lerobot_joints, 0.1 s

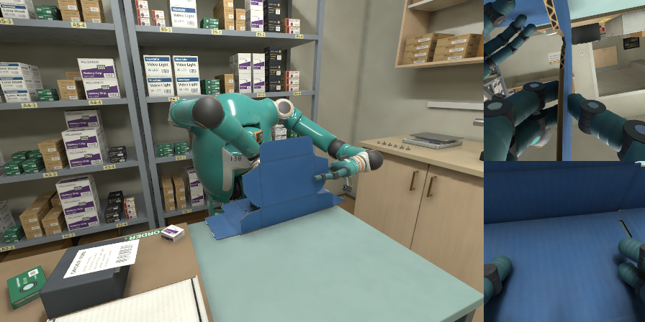R joints 108 20 -111 124 -142 100 50, 425 -17 21, 84 -11 -53, -8 -99 7, 92, tips 0 -55 146, 12 54 147, -12 55 146. L joints 41 48 -22 89 -47 65 2, 481 106 117, 2 -99 -11, 97 -1 23, 0, tips 0 9 144, 12 -6 146, -12 -4 145. Torso joints 477. Base. Camera 1036 -342 392, -90 33 -30, 35 94 -3
{"right_j1.pos": 108.5, "right_j2.pos": 19.8, "right_j3.pos": -110.8, "right_j4.pos": 123.5, "right_j5.pos": -141.7, "right_j6.pos": 100.4, "right_j7.pos": 49.9, "right_grip.pos": 73, "right_thumb_x.pos": 0.0, "right_thumb_y.pos": -54.6, "right_thumb_z.pos": 145.5, "right_index_x.pos": 11.5, "right_index_y.pos": 53.6, "right_index_z.pos": 147.0, "right_middle_x.pos": -11.5, "right_middle_y.pos": 54.7, "right_middle_z.pos": 146.3, "left_j1.pos": 40.6, "left_j2.pos": 48.0, "left_j3.pos": -22.0, "left_j4.pos": 89.5, "left_j5.pos": -47.1, "left_j6.pos": 64.6, "left_j7.pos": 1.8, "left_grip.pos": 0, "left_thumb_x.pos": 0.0, "left_thumb_y.pos": 8.6, "left_thumb_z.pos": 143.7, "left_index_x.pos": 11.5, "left_index_y.pos": -5.9, "left_index_z.pos": 146.5, "left_middle_x.pos": -11.5, "left_middle_y.pos": -4.3, "left_middle_z.pos": 145.3, "t1.pos": 476.8, "forward.pos": 0.0, "left.pos": 0.0, "turn_left.pos": 0.0}

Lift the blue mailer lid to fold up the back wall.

{"right_j1.pos": 107.5, "right_j2.pos": 20.7, "right_j3.pos": -111.6, "right_j4.pos": 123.7, "right_j5.pos": -143.4, "right_j6.pos": 98.5, "right_j7.pos": 50.9, "right_grip.pos": 70, "right_thumb_x.pos": 0.0, "right_thumb_y.pos": -53.9, "right_thumb_z.pos": 145.7, "right_index_x.pos": 11.5, "right_index_y.pos": 53.9, "right_index_z.pos": 147.0, "right_middle_x.pos": -11.5, "right_middle_y.pos": 47.5, "right_middle_z.pos": 148.5, "left_j1.pos": 43.9, "left_j2.pos": 46.4, "left_j3.pos": -23.7, "left_j4.pos": 83.5, "left_j5.pos": -43.8, "left_j6.pos": 66.6, "left_j7.pos": 7.5, "left_grip.pos": 0, "left_thumb_x.pos": 0.0, "left_thumb_y.pos": 9.6, "left_thumb_z.pos": 143.7, "left_index_x.pos": 11.5, "left_index_y.pos": -6.9, "left_index_z.pos": 146.5, "left_middle_x.pos": -11.5, "left_middle_y.pos": -5.3, "left_middle_z.pos": 145.3, "t1.pos": 476.2, "forward.pos": 0.0, "left.pos": 0.0, "turn_left.pos": 0.0}
